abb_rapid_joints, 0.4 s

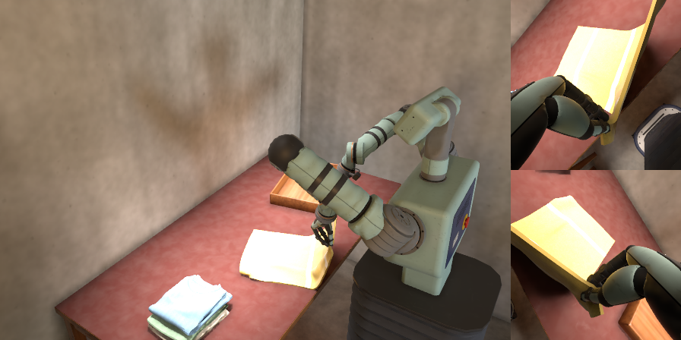R joints 72 74 -76 136 86 -75 86, 353 -165 219, -26 -1 -97, 90 36 -25, 0, tips 13 32 106, 19 41 105, 4 42 106. L joints 124 40 -122 138 -125 46 -67, 274 52 216, -41 -8 -91, -91 13 40, 0, tips 11 -31 105, 17 -42 105, 5 -40 106. Torso joints 327. Base. Camera -215 1124 1151, 51 -70 -50, -82 -57 -2
T_ROB_R: MoveAbsJ [72.3,73.7,-75.8,135.9,86.1,-75.5,85.9], vmax, fine, tool0;
T_ROB_R: g_MoveTo 0.0;
T_ROB_R: Set_thumb [12.7,31.7,105.6];
T_ROB_R: Set_index [19.0,41.3,105.3];
T_ROB_R: Set_middle [3.7,42.1,105.9];
T_ROB_L: MoveAbsJ [124.0,39.7,-121.8,138.3,-125.0,46.3,-67.3], vmax, fine, tool0;
T_ROB_L: g_MoveTo 0.0;
T_ROB_L: Set_thumb [10.8,-30.8,105.1];
T_ROB_L: Set_index [17.1,-41.5,105.3];
T_ROB_L: Set_middle [4.6,-40.1,105.5];
Set_torso [327.1];
Set_base [0.0,0.0,0.0];

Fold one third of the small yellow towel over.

T_ROB_R: MoveAbsJ [67.6,74.1,-78.0,137.7,81.9,-74.6,86.3], vmax, fine, tool0;
T_ROB_R: Set_thumb [14.4,54.0,96.9];
T_ROB_R: Set_index [15.7,27.2,98.6];
T_ROB_R: Set_middle [3.9,35.3,102.5];
T_ROB_L: MoveAbsJ [118.4,33.8,-121.2,137.0,-130.1,47.6,-61.4], vmax, fine, tool0;
T_ROB_L: Set_thumb [14.1,-50.8,97.4];
T_ROB_L: Set_index [16.2,-28.5,99.6];
T_ROB_L: Set_middle [4.4,-34.1,102.3];
